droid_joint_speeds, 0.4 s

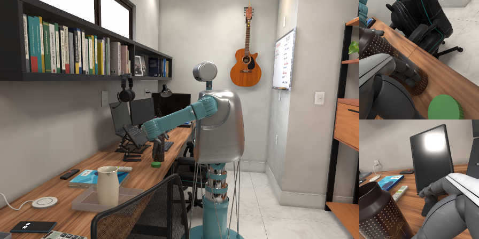R joints 37 70 -58 97 152 -36 -27, 438 -230 897, -23 85 -47, 97 26 0, 96, tips 15 -12 123, 21 106 124, 4 106 125. L joints 75 20 -92 92 89 -49 -36, 408 -35 833, 0 0 -100, 17 99 0, 86, tips 15 4 125, 21 -97 125, 4 -97 125. Torso joints 297. Camera -16 1672 1344, 16 -98 -15, -99 -16 2

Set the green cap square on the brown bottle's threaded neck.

[-0.19, -0.11, 0.17, 0.08, -0.23, 0.11, 0.13, 0.00, 0.000, 0.000, 0.000, 0.000, 0.000, 0.000, 0.000, 0.000, 0.000, -0.07, -0.02, -0.02, -0.08, -0.01, 0.04, -0.08, 0.11, 0.000, 0.000, 0.000, 0.000, 0.003, 0.000, 0.000, 0.000, 0.000, 0.002]
